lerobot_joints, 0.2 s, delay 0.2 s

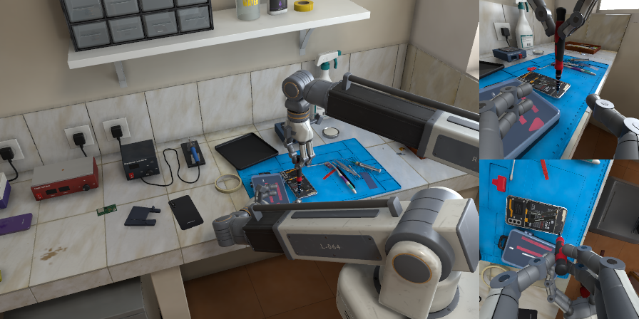R joints -34 94 215 0 -94 -164, 573 186 147, 0 -1 -100, -95 -31 1, 6, tips 0 -13 145, 12 12 146, -12 9 146. L joints 38 62 85 76 -89 -28, 530 244 66, 52 -83 -22, -85 -53 0, 69, tips 0 44 145, 12 -42 147, -12 -43 147. Torso joints 663. Camera -360 583 896, 79 -19 -59, -28 -96 -7
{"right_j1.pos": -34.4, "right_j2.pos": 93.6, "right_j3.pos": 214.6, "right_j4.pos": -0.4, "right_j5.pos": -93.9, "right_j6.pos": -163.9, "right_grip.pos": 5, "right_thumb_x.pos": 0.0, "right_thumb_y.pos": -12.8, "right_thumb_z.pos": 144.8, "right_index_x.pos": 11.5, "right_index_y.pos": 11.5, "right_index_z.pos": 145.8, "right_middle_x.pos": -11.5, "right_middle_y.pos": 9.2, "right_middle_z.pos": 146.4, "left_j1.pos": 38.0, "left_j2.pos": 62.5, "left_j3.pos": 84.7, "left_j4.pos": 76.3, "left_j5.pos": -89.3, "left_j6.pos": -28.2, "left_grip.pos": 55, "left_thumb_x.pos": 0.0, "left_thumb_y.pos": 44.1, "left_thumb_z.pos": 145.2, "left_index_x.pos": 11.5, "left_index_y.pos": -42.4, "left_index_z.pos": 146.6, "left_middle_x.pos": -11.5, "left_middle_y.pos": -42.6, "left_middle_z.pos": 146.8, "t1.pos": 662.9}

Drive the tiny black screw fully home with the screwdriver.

{"right_j1.pos": -34.5, "right_j2.pos": 93.4, "right_j3.pos": 215.0, "right_j4.pos": -0.4, "right_j5.pos": -93.8, "right_j6.pos": -163.7, "right_grip.pos": 0, "right_thumb_x.pos": 0.0, "right_thumb_y.pos": -4.9, "right_thumb_z.pos": 142.0, "right_index_x.pos": 11.5, "right_index_y.pos": 2.9, "right_index_z.pos": 142.1, "right_middle_x.pos": -11.5, "right_middle_y.pos": 5.3, "right_middle_z.pos": 145.2, "left_j1.pos": 38.0, "left_j2.pos": 62.5, "left_j3.pos": 84.7, "left_j4.pos": 76.3, "left_j5.pos": -89.3, "left_j6.pos": -28.2, "left_grip.pos": 55, "left_thumb_x.pos": 0.0, "left_thumb_y.pos": 44.3, "left_thumb_z.pos": 145.2, "left_index_x.pos": 11.5, "left_index_y.pos": -42.8, "left_index_z.pos": 146.6, "left_middle_x.pos": -11.5, "left_middle_y.pos": -42.5, "left_middle_z.pos": 146.7, "t1.pos": 662.9}
